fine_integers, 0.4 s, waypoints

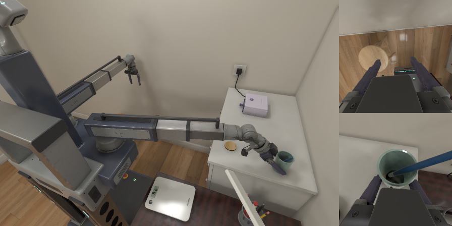R 228 -963 924, 6 -72 -69, -100 -9 0, 60. L 793 169 852, 0 0 -100, 0 -100 0, 80. Camera -355 -713 1625, 69 34 -63, 39 -92 -7
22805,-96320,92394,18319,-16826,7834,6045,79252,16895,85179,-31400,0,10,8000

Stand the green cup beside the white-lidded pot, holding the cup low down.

22861,-96313,93923,17767,-16325,8459,5452,79251,16923,85209,-31411,0,6,8000
